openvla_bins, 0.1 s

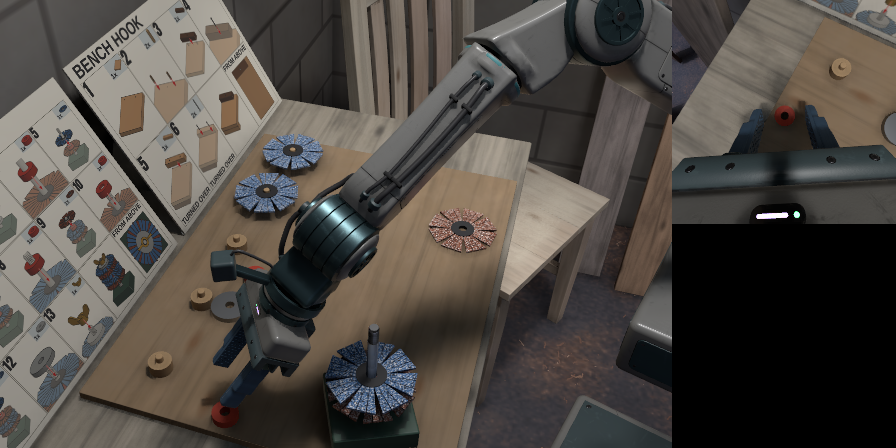R -122 174 850, -55 72 43, -26 -63 73, 48. Base. Camera 767, 1 -76 -65

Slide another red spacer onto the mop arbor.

126 131 129 128 128 128 111 128 128 128
